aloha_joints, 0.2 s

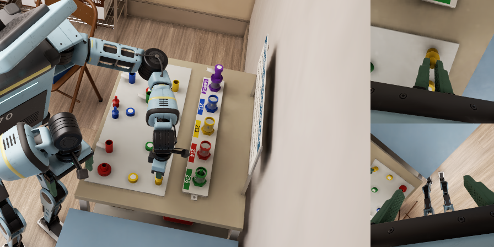R joints 123 15 -76 76 -78 111 -115, 495 -62 426, 0 0 -100, 0 -100 0, 110. L joints 87 52 -86 93 77 -79 75, 494 315 67, 0 0 -100, 54 -84 0, 11. Torso joints 476. Base. Camera 1117 -453 1534, -38 53 -76, 73 68 11
[1.514, 0.905, -1.492, 1.630, 1.337, -1.385, 1.305, 0.10, 2.154, 0.256, -1.320, 1.324, -1.365, 1.944, -1.999, 1.00, 0.476, 0.000, 0.000, 0.000]

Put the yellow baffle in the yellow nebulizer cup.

[1.527, 0.935, -1.481, 1.645, 1.351, -1.402, 1.286, 0.07, 2.155, 0.256, -1.319, 1.325, -1.365, 1.944, -1.998, 1.00, 0.476, 0.000, 0.000, 0.000]
